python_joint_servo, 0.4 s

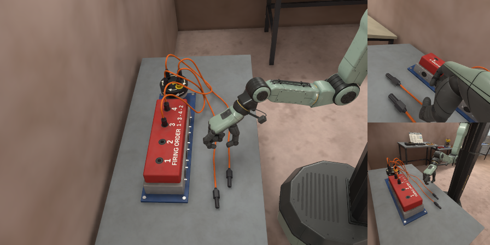R joints -26 7 105 6 -67 5, 567 296 939, 4 20 -98, 91 40 12, 21, tips 22 28 129, 22 85 130, 8 52 89, -13 48 80. Torso joints 741. Camera 407 1102 1969, 23 -64 -73, -97 -24 -9
arm.servo_j([-0.458, 0.117, 1.828, 0.106, -1.171, 0.092])
arm.gripper.move(0.021)
arm.move_thumb(0.022, 0.028, 0.129)
arm.move_index(0.022, 0.085, 0.130)
arm.move_middle(0.008, 0.052, 0.089)
arm.move_ring(-0.013, 0.048, 0.080)
torso.move(0.741)

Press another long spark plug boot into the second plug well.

arm.servo_j([-0.488, 0.093, 1.744, 0.137, -1.142, 0.375])
arm.gripper.move(0.022)
arm.move_thumb(0.022, 0.027, 0.130)
arm.move_index(0.023, 0.085, 0.131)
